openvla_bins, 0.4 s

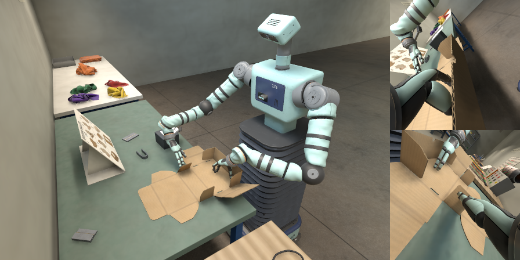R -101 160 1256, 4 86 50, 39 45 -80, 25, tips 46 87 63, 22 120 81, 4 129 85. L 146 224 1169, 3 86 50, 79 29 -54, 75, tips 13 5 105, 18 -81 107, 4 -84 105. Base. Camera 1576, -4 -87 -50

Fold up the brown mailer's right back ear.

138 154 122 128 128 128 80 128 128 128 128 128 128 128 128 127 128 128 128 128 128 128 246 128 128 128 128 127 128 128 128 128 128 128 128
